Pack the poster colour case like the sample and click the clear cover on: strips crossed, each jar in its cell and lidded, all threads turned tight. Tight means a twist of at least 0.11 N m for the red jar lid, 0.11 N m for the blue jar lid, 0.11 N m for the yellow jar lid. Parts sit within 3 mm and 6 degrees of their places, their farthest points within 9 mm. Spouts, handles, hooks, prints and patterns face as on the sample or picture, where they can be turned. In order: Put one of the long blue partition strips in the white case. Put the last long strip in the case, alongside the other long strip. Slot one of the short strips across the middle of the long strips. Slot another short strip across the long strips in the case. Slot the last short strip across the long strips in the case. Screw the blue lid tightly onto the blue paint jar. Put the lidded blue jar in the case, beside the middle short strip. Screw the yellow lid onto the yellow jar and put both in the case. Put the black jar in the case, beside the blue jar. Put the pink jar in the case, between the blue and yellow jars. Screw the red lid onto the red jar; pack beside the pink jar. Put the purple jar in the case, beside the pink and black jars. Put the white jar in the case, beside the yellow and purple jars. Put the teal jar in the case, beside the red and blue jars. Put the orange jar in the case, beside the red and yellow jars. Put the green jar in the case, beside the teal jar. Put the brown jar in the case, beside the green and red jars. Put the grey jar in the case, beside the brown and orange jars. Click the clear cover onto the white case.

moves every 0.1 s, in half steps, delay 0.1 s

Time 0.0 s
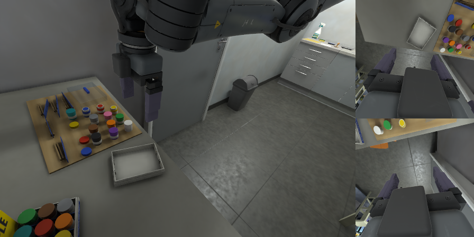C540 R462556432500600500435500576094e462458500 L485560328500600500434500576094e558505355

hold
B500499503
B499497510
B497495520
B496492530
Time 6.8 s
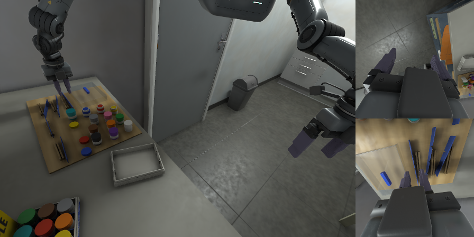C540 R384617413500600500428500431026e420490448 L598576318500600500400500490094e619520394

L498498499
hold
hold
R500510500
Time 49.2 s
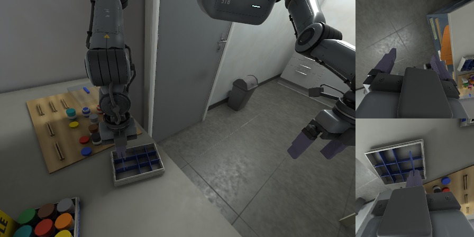C540 R470616334500600500408500462001e453509395 L598576318500600500400500490094e618521394

R500522500
R498510499
hold
hold
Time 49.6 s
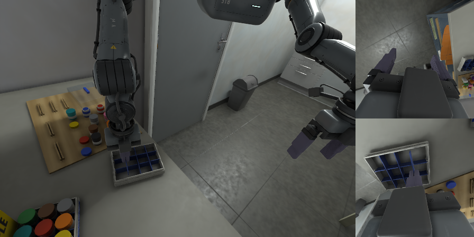C540 R471620334500600500408500462001e456512394 L598576318500600500400500490094e618521394

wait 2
R503502499
R503506499
R502508501
R500510500
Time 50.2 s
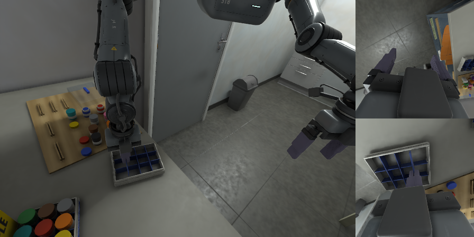C540 R472621334500600500408500462001e456512394 L598576318500600500400500490094e618521394

R500510500
R500512500
R498512499
R500512500
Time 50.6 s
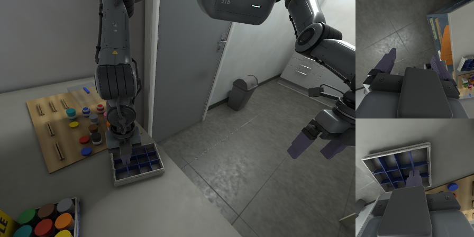C540 R472623334500600500408500462001e457514394 L598576318500600500400500490094e618521394

R500512500
R501514503
R501514503
R501514503
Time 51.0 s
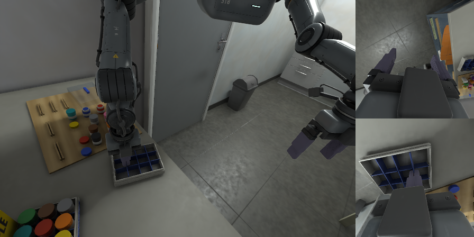C540 R471625334500600500408500462001e458515394 L598576318500600500400500490094e618521394

R501514503
R499510502
hold
hold
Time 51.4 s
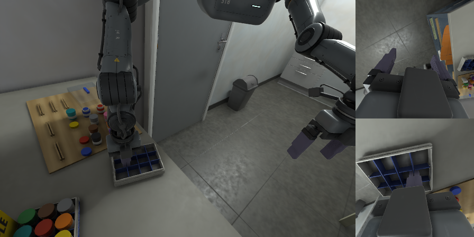C540 R472627334500600500408500462001e459516393 L598576318500600500400500490094e618521394

R500502500500500500513
R500500500
hold
hold
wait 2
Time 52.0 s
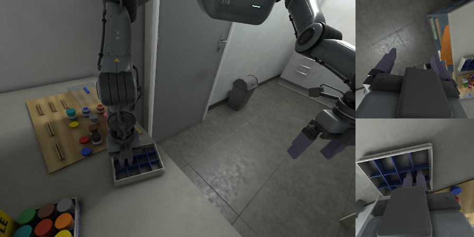C540 R472627334500600500408500462014e460516393 L598576318500600500400500490094e618522394

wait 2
R500496500 L500496500
R500484500e503482499 L500484500e500482500
R498466499e503464497 L500466500e502464501
R499452497e501454498 L501454498e500454500
R500448500e497454501 L500450500e498454499
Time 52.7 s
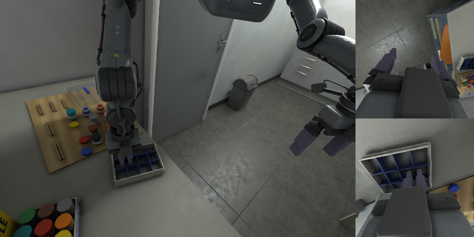C540 R471623334500600500408500462014e459512393 L598572318500600500400500490094e618517394

R500448500e496452500 L499448502e496452498
R500454500e498456499 L500452500e498456499
R502466501e504462500 L500464500e502462501
R501484503e510476498 L499482502e506472502
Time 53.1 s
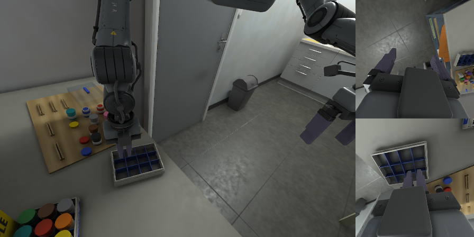C540 R471612333500600500408500462014e459501394 L598561318500600500400500490094e618507394

Re505492498 Le504490502
R500500500
hold
hold
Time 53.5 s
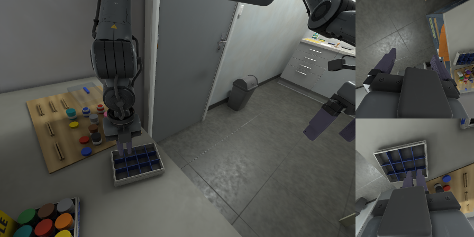C540 R472610334500600500408500462014e460499393 L599559318500600500400500490094e618504394

R497500501500500500534 L498500499498500499466
R485502504 L489510506494504499500e487528516
R468506508 L476518516489508500500e476554531
R440510518 L464530524483512499500e472572549
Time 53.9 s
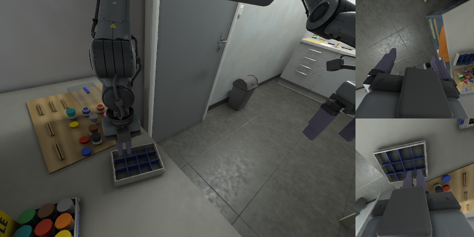C540 R471610334500600500408500462014e459498394 L598559318500600498400500492094e617506395

R420514524 L456534527478516499500e479582559
R408516526500498500500 L452536530477516499500e495580563
R406518525 L452534530476516500500e512572562
R409516524500498500500 L452534530477516503500e530562557
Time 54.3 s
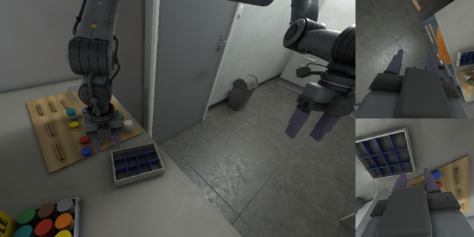C540 R454613338500600500408500461048e454499398 L588566324500599483400500502060e613523407

R415516525 L451534529477516503500e545552548
R436512518 L451534529477516503500e560538537
R459508509 L451534527477516503500e571526528
R481504503 L451532527478516506500e575514519
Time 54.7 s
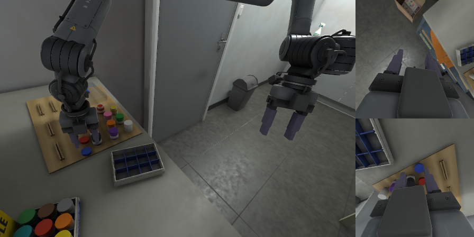C540 R436616343500600500408500460048e453501400 L577574330495594466401500514060e623534418

R493502501 L452534530478518506500e575506513
L451532529477516508500
R500500500 L451532529477516508500
L453532528477516508500
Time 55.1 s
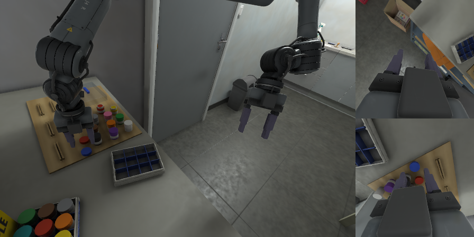C540 R433617344500600500408500460048e453502400 L566581337487586451404500527060e638536421

L453532528478516510500
L451532527478516510500
L451530527478516510500
L451530529478516510500
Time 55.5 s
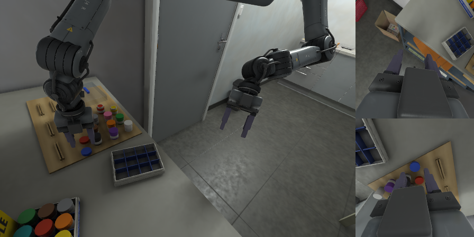C540 R434617344500600500408500460048e453502400 L555588344475576440408500539060e647533420

L452530530478516510500
L450530531478516510500
L450530531479516513500e477506499
L449530532479516513500e470510504
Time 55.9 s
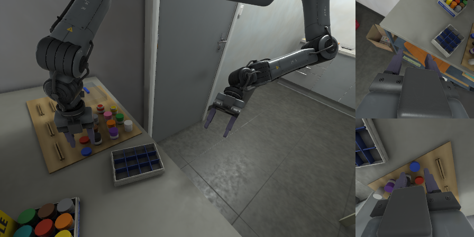C540 R434617344500600500408500460048e453502400 L544595351462563433413500550060e645533419

L451528533479516513500e465516511
L447530536481516514500e458520517
L448530534482516516500e454522521
L448530534482516516500e448522525
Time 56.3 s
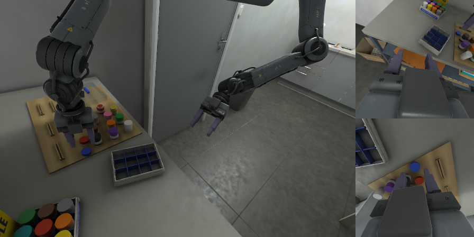C540 R434617344500600500408500460048e453502400 L532602358447548430420500560060e637536421

L447532536483516514500e442522529
L447530536482516516500e436522533
L450528535484514517500
L459524530487512514500
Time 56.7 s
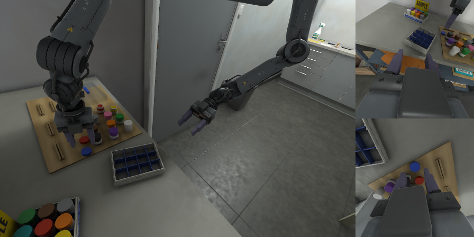C540 R434617344500600500408500460048e453502400 L521609366434531432428500570060e625541427

L468518523492510509500
L484510513496506505500
hold
hold
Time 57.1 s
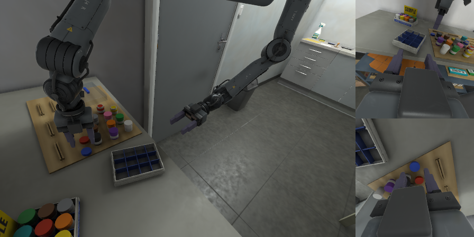C540 R433617344500600500408500460048e453502400 L514613371427521435434500575060e613543434

L501502498500500500500
hold
L500500500
R500502500
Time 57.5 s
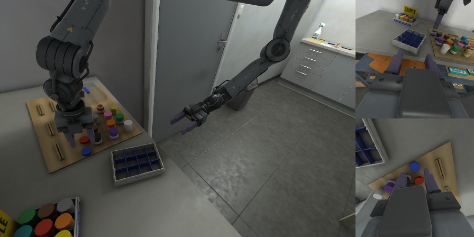C540 R434617344500600500408500460048e453502400 L514613371427521435434500575060e612544435

R500514500500498500500
R499528502
R499540502
R497544501
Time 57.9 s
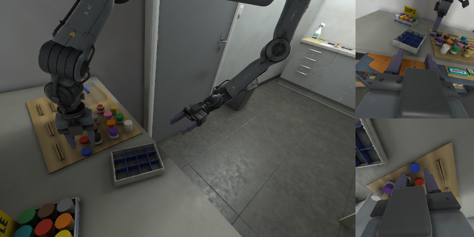C540 R433620344500600500409500460048e457505399 L514613371427521435434500575060e613544434

R500540500e569552493
R501530498499500502460
R499518497499500502460
R499510497500500500460
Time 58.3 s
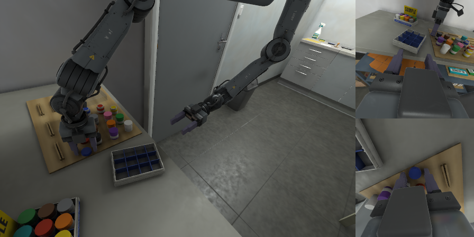C540 R433628344500600500409500460048e470515397 L514613371427521435434500575060e613543435

hold
R500500500500500500460
R499500502500500500490
R500500500500500500490
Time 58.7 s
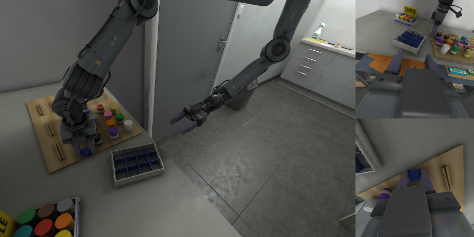C540 R434630344500600501409500460033e471517398 L514613371427521435434500575060e612543435

R500500500500500500490
hold
hold
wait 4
R497486501e476476494
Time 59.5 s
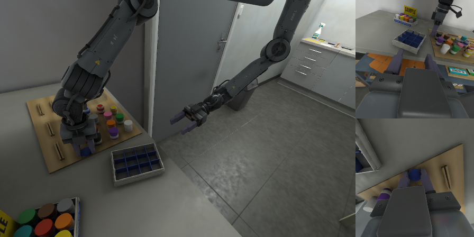C540 R433630344500600501409500459032e471517398 L514613371427521435434500575060e613543435

R497472503e450454496
R497454503500498500500e420438509
R497444512500496500500e404436526
R488448534500486500500e400436546
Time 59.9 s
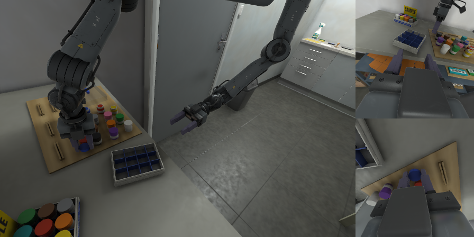C540 R433622345499600500409500459032e461508398 L514613371427521435434500575060e613544434

R477464560501478498500
R471482583501472498500
R467494592501468498500
R464500593501466498500
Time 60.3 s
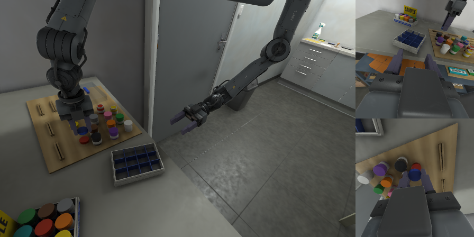C540 R427615359499600500418499443032e440496410 L514613371427521435434500575060e613543434

R464500593500466500500
R464500593500468500500
R463502595501468498500
R466502590501468498500
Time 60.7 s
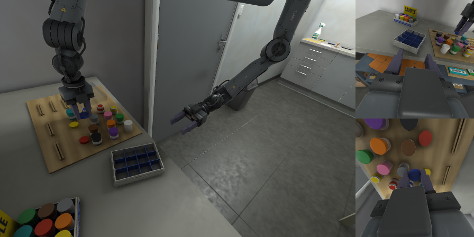C540 R419615379500600500435500424032e429489425 L514613371427521435434500575060e613543434

R468502580500472500500
R479508554500480500500
R490510528500490500500
R496510509500496500500
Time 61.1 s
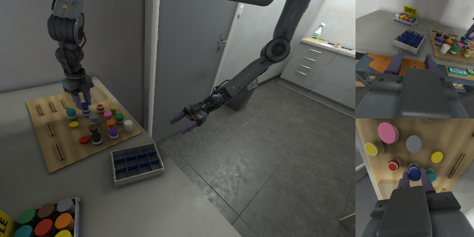C540 R413616394500600500450500414032e425484435 L514613371427521435434500575060e613543434

R499506502
hold
hold
hold
R500506500
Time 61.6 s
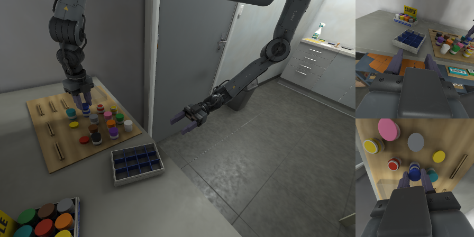C540 R413617395500600500451500413032e425485435 L514613371427521435434500575060e613543434

R501512498500502500500
R503514499
R503512499
R500510500
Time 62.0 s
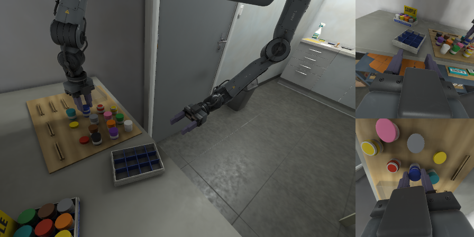C540 R413620395500600500450500414032e425486434 L514613371427521435434500575060e613543434

R500508500
R502506501
hold
hold
R502506501500522500500
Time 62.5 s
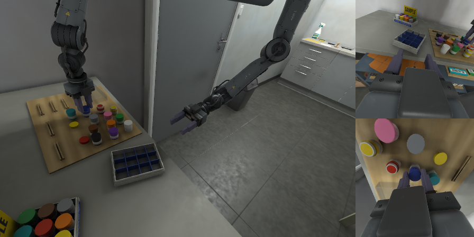C540 R413621395500600500450500414032e426487433 L514613371427521435434500575060e613543435

R502506501500550500500e502502494
R502506501500578500500
R502506501500598500500
R502506501500606500500
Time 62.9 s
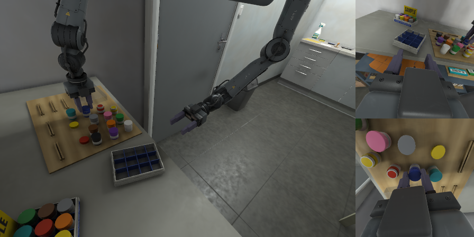C540 R413621394500600500424500436032e426487433 L514613371427521435434500575060e612543435

R502506501500608500500
R502506501500610500500 L502500501
R502506501500610500500
R502506501500608500500
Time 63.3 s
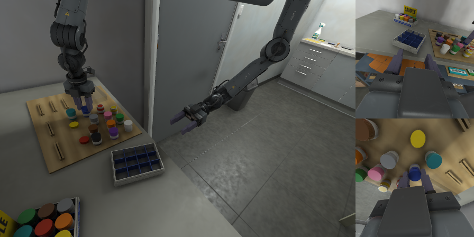C540 R413621394500600500401500511032e426489434 L514613371427521435434500575060e612543435

R502506501500608500500e501502503
R502506501499610502500
R504506502500602500500
R502506501500572500500
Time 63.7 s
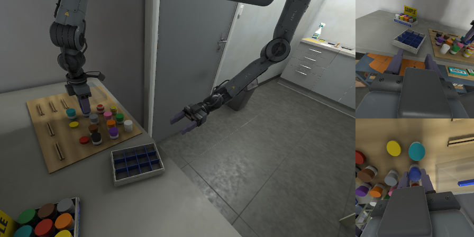C540 R413621394500600500440500580032e426489435 L514613371427521435434500575060e613544434

R502506501500540500500
R504506502500526500500
R504506502500522500500
R504506502500522500500
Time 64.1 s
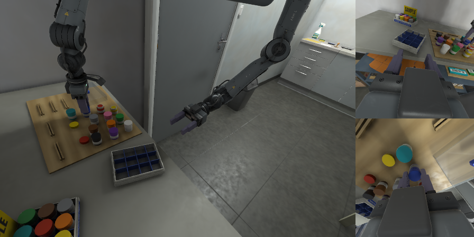C540 R413621394500600500475500597032e425490436 L514613371427521435434500575060e613543434

R504506500500522500500e501516513
R504506500500520500500e502528527
R504506500498520499500e502532531
R504506500498522499500e504534530
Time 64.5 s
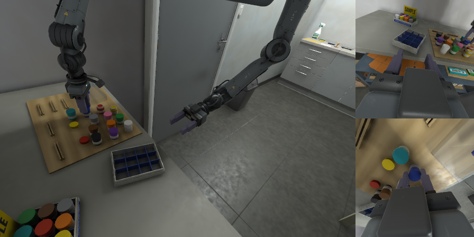C540 R413621394499600500490499600032e425493439 L514613371427521435434500575060e613544434

R504506500500522500500e507536529
R504506500500526500500e511544535
R504506500498532499500e516554539
R503506499498536499500e522558540
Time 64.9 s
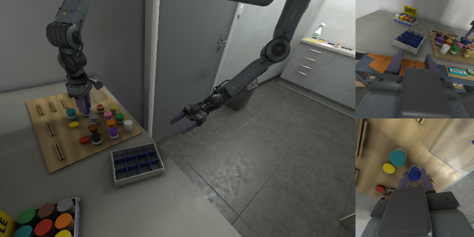C540 R413621394499600501507499600032e427500446 L514613371427521435434500575060e613543434

R503506499499536497500e528562536
R503506499498534499500e531564533
R503506499498534499500e538562529
R501506498498542499500e551574524
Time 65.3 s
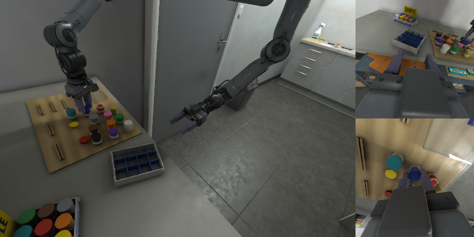C540 R413621394499600501533500594032e432512454 L514613371427521435434500575060e613544434

R502506496498554499500e572590520
R501506498497560501500e585592510
R502504501500564500500e595586497
R500506500500574500500
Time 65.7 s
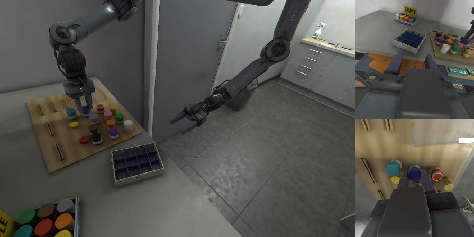C540 R413621394499600500566501575032e446529458 L514613371427521435434500575060e613543434

R503506499500586500500
R502506501500582500500
R504506502500572500500
R503506503500548500500
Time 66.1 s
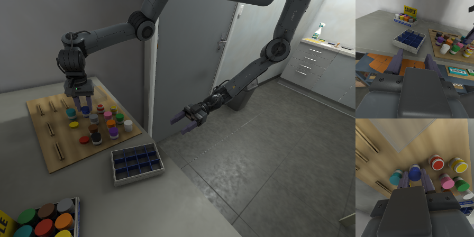C540 R413621394500600500596500526032e467544453 L514613371427521435434500575060e613543434

R503506503500520500500
hold
hold
R502488501e517506492
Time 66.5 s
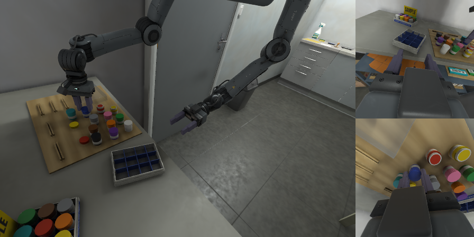C540 R413621394500600500600500505032e473546452 L514613371427521435434500575060e613543434

R504468502500498500500e531510483
R507448490500488500500e538510473
R511440479500472500500e539506465
R527450457500442500500e533504464
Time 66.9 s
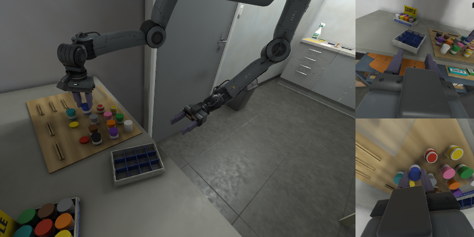C540 R414615394500600500600500509032e479548448 L514613371427521435434500575060e613544434

R542468442500414500500
R549484432502400501500
R550492430500396500500
R553496433500394500500
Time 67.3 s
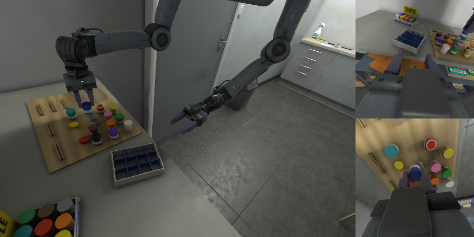C540 R423607382499600500578500562032e483548441 L514613371427521435434500575060e613543434

R556498437500394500500
R556500441501394498500
R558500447501394498500e501492472
R560498452500396500500e515498480
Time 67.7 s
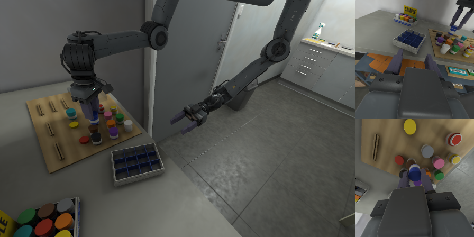C540 R435607368499600500508500600032e480545434 L514613371427521435434500575060e613543434

R564500458499394497500e518500484
R564498462499394497500e522500485
R565498469500394500500e526504490
R570500478500394500500e534508497
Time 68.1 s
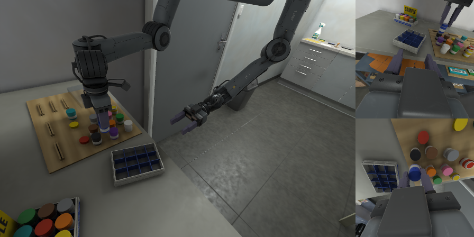C540 R448606359500600500433500575032e484545430 L514613371427521435434500575060e613543435

R573498483500396500500e538508499
R576498491500394500500e541510505
R577498498500394500500e545512511
R581500509500394500500e551512518
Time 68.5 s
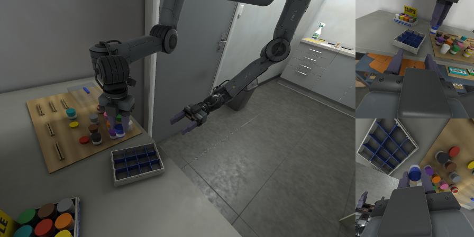C540 R464606355500600500400500503032e492547430 L514613371427521435434500575060e613543435

R582500516500394500500e554514526
R583500520500394500500e553512529
R585498521500394500500e549510534
R586498522500394500500e545508532
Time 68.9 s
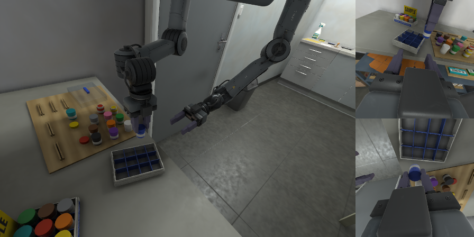C540 R482606358500600500429500430032e504550435 L514613371427521435434500575060e613543434

R586500524502394501500e539506530
R582500527500392500500e535506535
R578498531500394500500e533504540
R571500542500396500500e528504547
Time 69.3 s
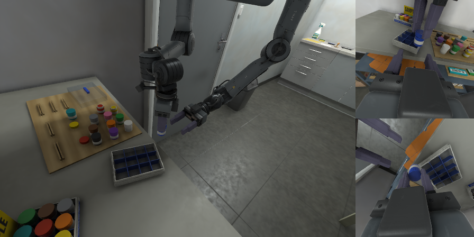C540 R501605363500600500502500400032e513551443 L514613371427521435434500575060e613544434

R565500546500402500500e524502550
R549500538501424498500e515502541
R530500526501450498500e510502528
R512500512500474500500
